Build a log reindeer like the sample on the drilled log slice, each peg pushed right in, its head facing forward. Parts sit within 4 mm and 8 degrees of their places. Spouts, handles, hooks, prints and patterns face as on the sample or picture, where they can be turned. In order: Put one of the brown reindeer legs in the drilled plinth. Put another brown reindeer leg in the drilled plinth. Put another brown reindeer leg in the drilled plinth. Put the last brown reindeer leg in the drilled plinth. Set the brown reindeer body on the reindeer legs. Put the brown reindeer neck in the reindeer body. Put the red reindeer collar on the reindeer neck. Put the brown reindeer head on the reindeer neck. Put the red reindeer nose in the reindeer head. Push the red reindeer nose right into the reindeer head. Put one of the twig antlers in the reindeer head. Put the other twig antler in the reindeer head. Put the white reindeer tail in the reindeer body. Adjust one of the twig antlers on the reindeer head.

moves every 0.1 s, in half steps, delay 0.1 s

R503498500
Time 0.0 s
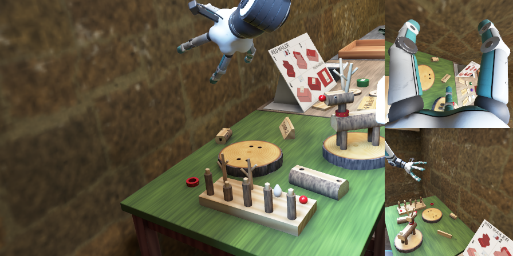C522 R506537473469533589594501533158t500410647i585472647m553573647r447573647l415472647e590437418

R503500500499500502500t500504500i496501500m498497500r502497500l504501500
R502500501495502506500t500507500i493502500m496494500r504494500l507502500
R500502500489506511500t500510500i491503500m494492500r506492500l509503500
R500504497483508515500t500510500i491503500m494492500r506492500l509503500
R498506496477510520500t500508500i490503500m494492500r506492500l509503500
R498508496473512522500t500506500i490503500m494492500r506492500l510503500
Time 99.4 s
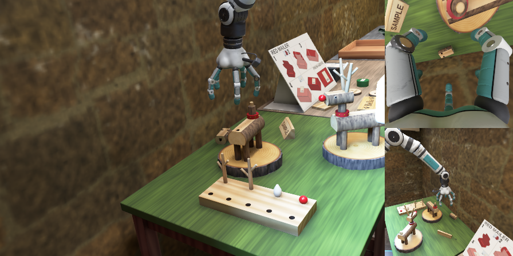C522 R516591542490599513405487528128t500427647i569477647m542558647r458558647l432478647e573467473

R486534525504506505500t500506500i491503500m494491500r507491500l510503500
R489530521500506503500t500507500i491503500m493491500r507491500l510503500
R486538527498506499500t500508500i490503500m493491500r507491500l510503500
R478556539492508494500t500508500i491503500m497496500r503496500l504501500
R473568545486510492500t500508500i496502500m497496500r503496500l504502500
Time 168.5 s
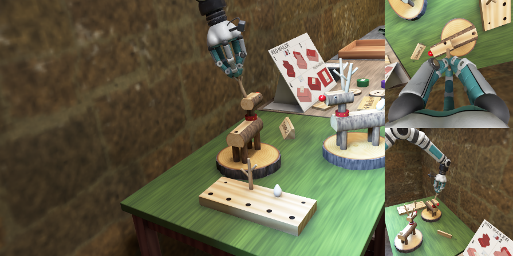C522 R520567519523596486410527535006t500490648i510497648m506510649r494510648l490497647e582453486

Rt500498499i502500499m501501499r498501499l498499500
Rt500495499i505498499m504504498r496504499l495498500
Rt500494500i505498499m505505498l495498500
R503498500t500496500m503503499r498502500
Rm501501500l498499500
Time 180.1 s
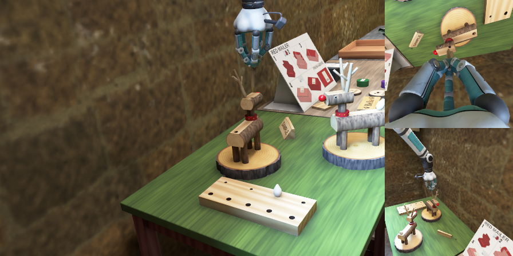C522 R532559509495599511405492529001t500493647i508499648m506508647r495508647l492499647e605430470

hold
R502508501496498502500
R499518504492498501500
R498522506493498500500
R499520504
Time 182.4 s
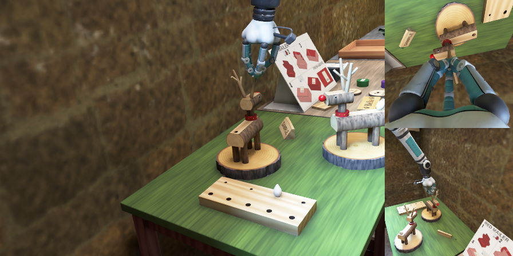C522 R535567509480597512405477523001t500492647i508498649m506507647r495508647l492498647e607429471

R504498501t500499500i500500499m500499500r500500499l499500500
Ri500500499m500500499r500500499
Rt500499499i501500499m501500499r500500499l500500499
Ri501500499m501500499r500500499l500500499
Rt500497499i503500499m502502500r499502499l498500499
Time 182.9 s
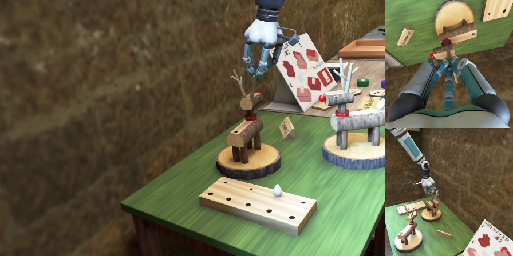C522 R535567509479597513406476522006t500490647i511497649m507509647r494510647l490497647e607429471

Rt500493499i507498498m504505500r497505499l494498499
Rt500492500m505507500r496505500l493498500
Rt500496500i504498499r498502500l496498500
Ri501499500m501502500
Rt500501500m499499500
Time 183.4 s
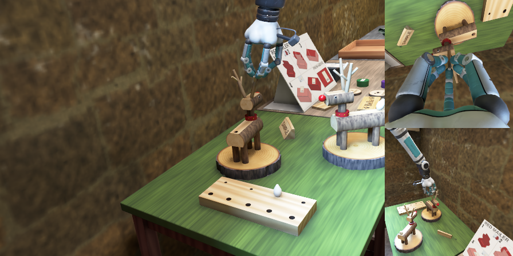C522 R535567509479597513406476522019t500483647i517495646m511515646r490514646l484495646e607429471

Ri499500500m498498500
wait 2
R507486498
R509476495t500498500i502499500m501501500r499501500l498499500
R511470486500498500500t500495500i505498500m503504500r496504500l495498500
R512474474502494501500t500494500i506498500m504505500r496505500l494498500
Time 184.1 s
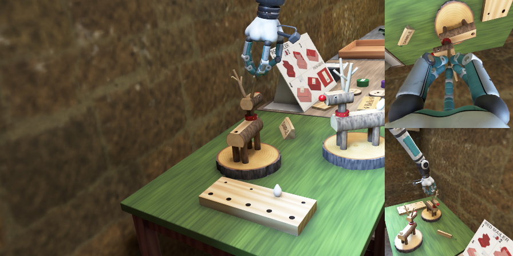C522 R536564508479597513406476522018t500483647i517495646m510514646r490514646l483495646e611427469

R511492453500488503500
R507514435500482503500
R502526436500482503500
R500528447500486503500
R502524461499488502500
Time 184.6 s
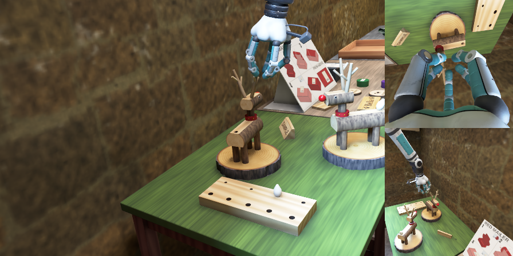C522 R536566494475596511404474510029t500477647i522493646m513519646r487518646l478493646e611426464

R502520468499490502500
R502530458498488499500
R501542443498482496500
R498556428499478492500
R495564421499476489500
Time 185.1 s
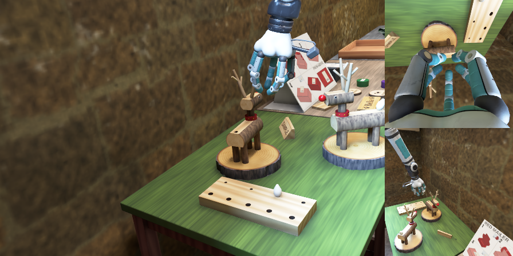C522 R536577479477597507403477495029t500477647i522493646m514519646r487518646l478493646e603430462

R495570418497474488500
R497572419497474488500
R497574422498474486500
R496576426498476486500
R496574434499478489500
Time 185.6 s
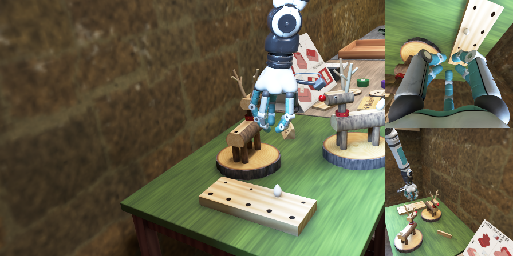C522 R534595460488599502404488474029t500477647i522493646m514519646r487518646l478493646e584442455

R495570444499482492500
R498554460498486496500
R501538476498490499500
R501534483498494499500
R499536484498494499500
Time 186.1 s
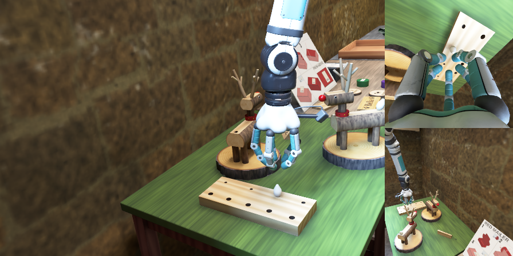C522 R533611448493600500408494462029t500477647i522493646m514519646r487518646l478493646e573454449

R500532487
R500524493500498500500
R502514497
R503506500500498500500
hold
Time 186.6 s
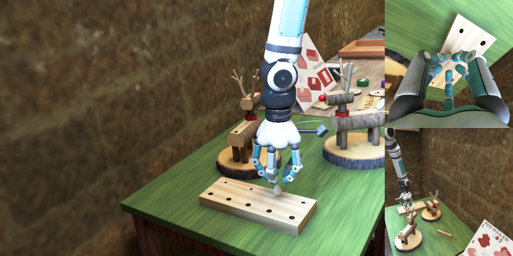C522 R533618446495600499409495459029t500477647i522493646m514519646r487518646l478493646e569459448

R502498501500500500500
hold
hold
hold
R503508500
R500520500
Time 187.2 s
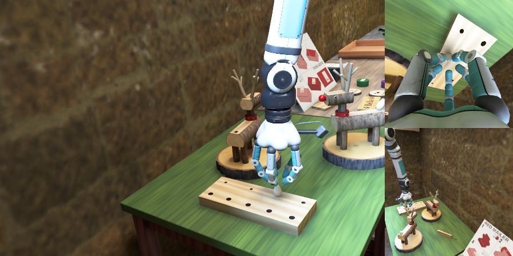C522 R533619446495600499409495459029t500477647i522493646m514519646r487518646l478493646e569459448

R500532500
R500540500
R502536501
R502526501
hold
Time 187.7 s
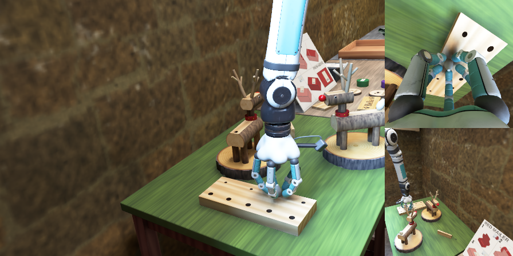C522 R532628446495600499409495459029t500478647i522493646m514519646r487518646l478493646e564467448

hold
R503500500
Rt500504500i497501500m498498500r502498500l503501500
Rt500505500i496501500m497496500r503496500l504501500
Rt500505500i496501500l504501500
Rt500505500i495501500m497496500r503496500l504501500
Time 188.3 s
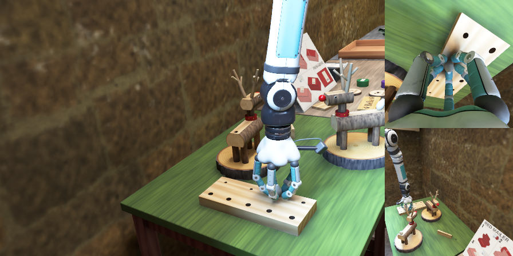C522 R532628446495600499409495459021t500482647i519494647m511516646r489516647l481494646e564468448

Rt500505500i495501500m497496500r503496500l504501500
Rt500503500i495502500m497496500r503496500l504502500
Rt500499500i497501500m500500499r500500499l505502500
Rt500501499i498501499m499498499r501498499l501500500
Rt500507496i492503495m495492495r506492495l507502496
Rt500512494i486505491m490486491r510486491l513504491
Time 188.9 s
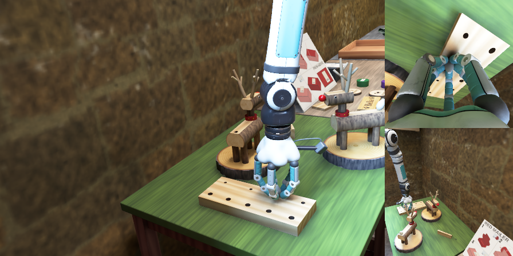C522 R532628446495600499409495459017t500485647i515495647m510514647r490514647l485495647e564468448

Rt500515492i481506488m488483488r513483488l517506488
Rt500514493m488484489
Rt500513493l516505490
Rr512484489
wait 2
R502486501
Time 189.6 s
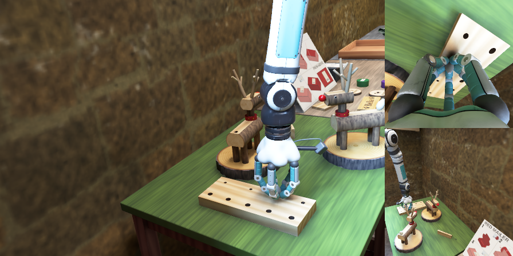C522 R532628446495600499409495459015t500486646i514495646m509513647r491513647l486495646e564468448

R502472501
R500456503
R498444509503500500500
R489430527506502499500
R479424547504504501500
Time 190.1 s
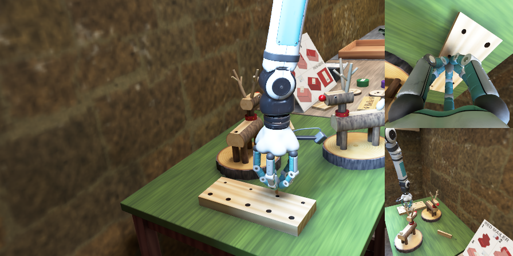C522 R531618447495600501409495459015t500486646i514495646m509513647r491513647l486495646e570458449

R472428562505508504500
R469436570507510508500
R470450562508508506500
R475462552506506505500
R484474538505504504500
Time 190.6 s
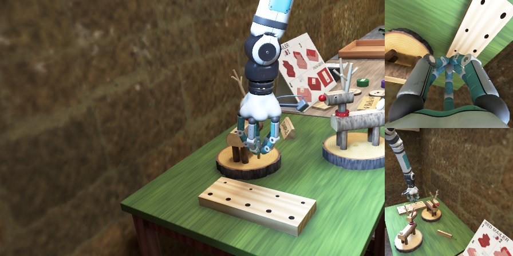C522 R523601465491599507406493465015t500486646i514495646m509513647r491513647l486495646e577449457

R490480530504504501500
R485478536508504499500
R477472550511506496500
R470468565514508488500i482506489l515506491
R465468574519510482500
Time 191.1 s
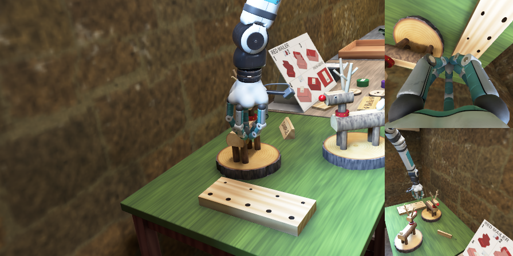C522 R518596475493599513405498469015t500486646i514495646m509513647r491513647l486495646e578449461

R472480566519510479500
R481492551517508481500
R493502532514506485500
R498506519507504490500
hold
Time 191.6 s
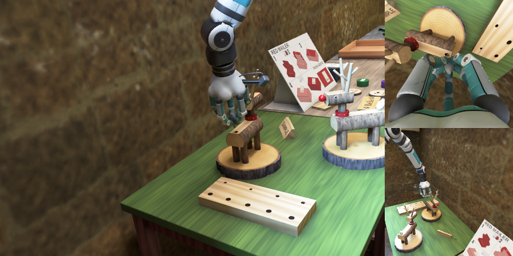C522 R512593490511596527404518477015t500486646i514495646m509513647r490513647l486495646e572456463

R502500504
hold
hold
hold
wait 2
R506508502
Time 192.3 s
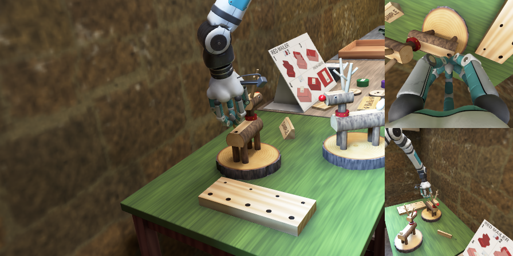C522 R512593490512595527404518477015t500486646i514495646m509513647r490513647l486495646e572457463

R508518506501500498500
R507522508
R507520508
R508516506
R508516506
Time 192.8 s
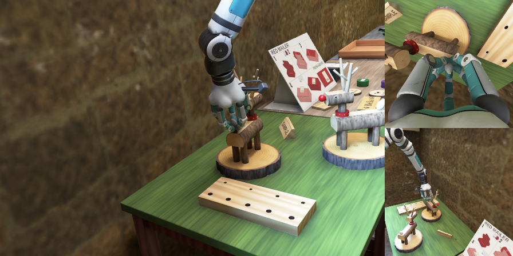C522 R513598492513595528404519478015t500486646i514495646m509513647r490513647l486495646e570460464

R508518506
R506518505
R506510502i483506489r513484488l516506490
R506508502
hold
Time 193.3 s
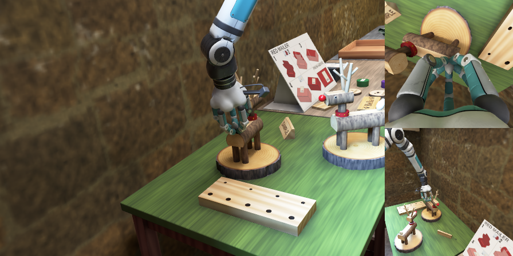C522 R514601492512595528404519478014t500486646i514495646m509513647r491513647l486495646e569461465

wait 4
R504502501
R503498500t500510495i487504493m491487492r510488492l512505493
Rt500503499i495502498m497495498r504496498l504502498
Rt500499500i500500499m500500499r499500500l499500500
Ri500500499m500500499
Rt500499499i500500499m500500499r500500499
Ri501500500m500501500r500501500l499500500
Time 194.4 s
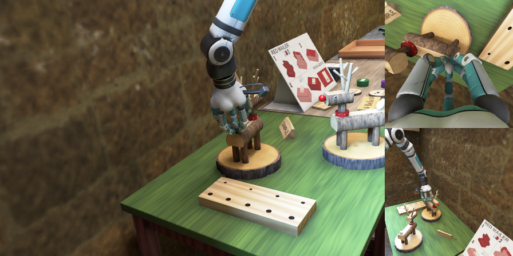C522 R514601492513595528404519478019t500484646i516495646m510515647r489515647l484495646e569461465

Rt500497500i503499500m501502500r499502500l497499500
Rt500493500i505498500m503504500r497505500l494498500
Rt500494500r497504499
Rt500497500i504499500m502502500r499502499l497499500
Ri501500500
Rr500499500
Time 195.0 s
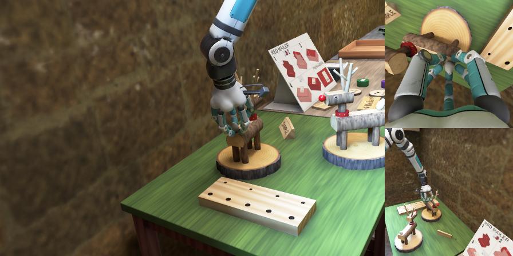C522 R514601492513595528404519478028t500478646i521493646m513518647r487518646l479493646e569461464

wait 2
R501486498
R500474493
R497460488
R495450484499498502500t500498500i502499500m501501499r499502500l498499500
R493436477496494505500t500494500i506498500m503504499r497505500l495498500
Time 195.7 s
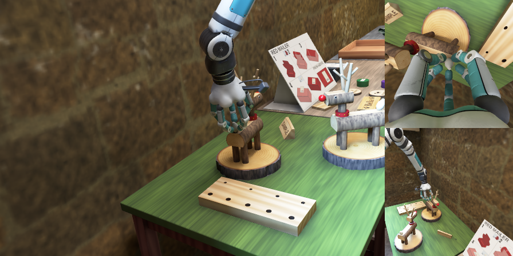C522 R513595490512595528404519477028t500478646i521493646m513518647r487518646l479493646e572456463

R492432471496490505500t500491500i509497500m505507500r495507500l492497500
R492442474498490503500t500490500i510497500m506509500r494509500l490497500
R494458478499492502500t500490500i510497500m507509500r493509500l489497500
R493464482498494499500m505506500
R495464481500496497500
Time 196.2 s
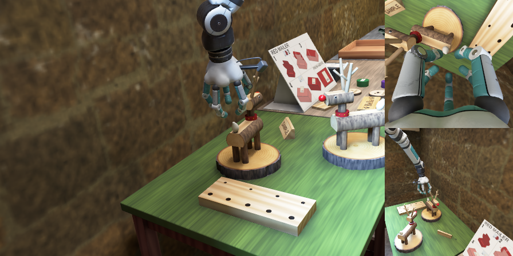C522 R510580484507596527406516470054t500464647i533489646m520528646r480528646l467489646e578448459

R493454477502494494500
R492448471502492491500
R493456477500494493500
R495472486499498494500
R501486496
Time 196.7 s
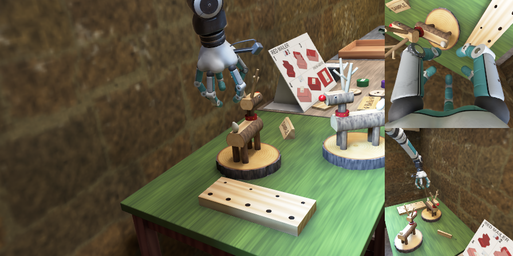C522 R507570477511595528409521465059t500462646i536489646m522530646r478531646l464489646e580446456

R501492498
hold
hold
hold
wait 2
R505492506499496502500t500503500i497501500m498498500r502498500l502500500
